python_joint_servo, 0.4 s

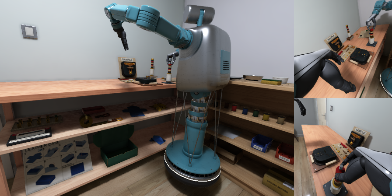R joints 78 57 -63 137 76 -61 62, 384 -79 1015, -24 43 -87, 89 46 -1, 15, tips 15 24 124, 15 64 125, 7 45 63. L joints 73 101 -47 97 133 -84 -27, 356 450 1102, -19 -28 -94, -82 58 0, 81, tips 15 1 124, 21 -95 126, 5 -95 125. Torso joints 266. Base. Camera -459 1005 996, 70 -67 -24, -68 -73 5
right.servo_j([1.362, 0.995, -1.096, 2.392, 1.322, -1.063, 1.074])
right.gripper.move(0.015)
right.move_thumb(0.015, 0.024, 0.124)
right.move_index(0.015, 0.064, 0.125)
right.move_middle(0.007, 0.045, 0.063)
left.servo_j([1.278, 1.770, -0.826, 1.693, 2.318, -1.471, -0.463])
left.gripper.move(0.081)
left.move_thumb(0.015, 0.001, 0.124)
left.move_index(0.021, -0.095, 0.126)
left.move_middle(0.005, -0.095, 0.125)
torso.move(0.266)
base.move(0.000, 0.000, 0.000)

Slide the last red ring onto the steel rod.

right.servo_j([1.359, 0.997, -1.097, 2.392, 1.321, -1.061, 1.072])
right.gripper.move(0.020)
right.move_thumb(0.015, 0.021, 0.125)
right.move_index(0.015, 0.067, 0.126)
left.move_index(0.021, -0.096, 0.125)
